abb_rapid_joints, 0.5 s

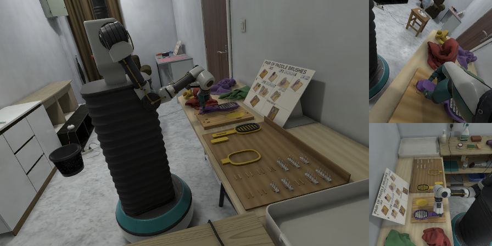R joints 12 -2 100 34 -100 -68, 422 -116 60, 1 0 -100, 21 98 0, 13, tips 15 28 124, 16 67 125, 6 45 63, -10 42 56, -22 42 51. Torso joints 413. Base. Camera -50 -1197 525, 27 86 -42, 92 -36 -14
MoveAbsJ [11.8,-2.2,100.0,34.3,-100.0,-68.3], vmax, fine, tool0;
g_MoveTo 13.4;
Set_thumb [15.1,27.6,124.2];
Set_index [15.7,66.9,125.1];
Set_middle [6.2,45.0,62.5];
Set_ring [-9.9,42.2,56.1];
Set_little [-21.8,41.5,50.7];
Set_torso [413.2];
Set_base [0.0,0.0,0.0];

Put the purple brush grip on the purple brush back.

MoveAbsJ [11.2,-2.3,99.9,34.0,-99.0,-69.7], vmax, fine, tool0;
g_MoveTo 0.0;
Set_thumb [16.2,42.3,120.1];
Set_index [17.4,53.4,121.3];
Set_middle [6.2,45.0,62.4];
Set_ring [-10.1,42.4,56.0];
Set_little [-21.3,41.0,50.9];
Set_base [0.0,-0.1,0.0];
